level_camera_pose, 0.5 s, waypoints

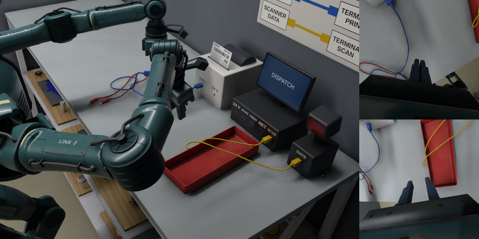R 8 575 794, 13 95 29, 63 15 -76, 32. L -57 620 1063, 2 98 -19, -19 -18 -96, 3. Base. Camera 754, 2 61 79, 100 -3 0
R502644448513595529563515424032 L486655516502598481481482404003 B500500500

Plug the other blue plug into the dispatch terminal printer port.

R502643449512594531562517424035 L488649511510591461509460409000
